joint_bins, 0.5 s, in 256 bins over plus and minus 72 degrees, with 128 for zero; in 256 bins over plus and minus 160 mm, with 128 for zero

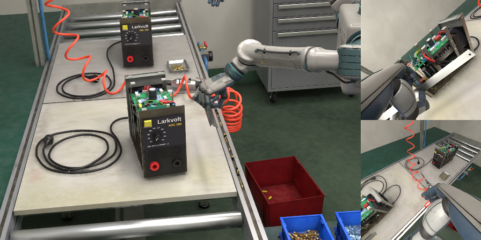R joints 146 33 66 87 86 100 -100, 547 -72 1252, 11 58 -81, 59 -69 -41, 93, tips 15 -10 122, 21 103 119, 4 105 123, -13 105 119, -28 101 98. L joints 148 70 31 119 44 67 -129, 558 303 996, 13 3 -99, -96 -24 -13, 0, tips 18 -34 105, 18 -61 104, 7 -33 73, -8 -29 66, -17 -31 58. Torso joints 787. Camera 387 2004 1802, 14 -89 -44, -99 -13 -4

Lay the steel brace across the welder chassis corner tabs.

128 128 128 128 128 128 128 255 128 128 128 128 128 128 128 128 128 128 128 128 128 128 128 124 108 142 115 120 129 146 0 128 128 128 128 128 128 128 128 128 128 128 128 128 128 128 128
